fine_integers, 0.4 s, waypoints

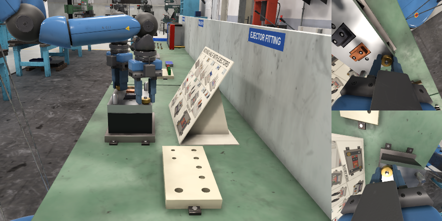R 570 -77 136, 0 0 -100, -93 -36 0, 33. L 474 93 136, 0 1 -100, -70 72 1, 30. Base. Camera 589 -1006 398, 5 95 -31, 100 -4 2
57013,-7740,13610,-25863,17759,-22,3313,47411,9262,13644,-11772,29082,134,3042,0,0,0

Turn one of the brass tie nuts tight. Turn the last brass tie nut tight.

57009,-7724,13642,-25791,17858,-25,5976,47374,9313,13616,-11552,29200,127,6045,-10,15,4
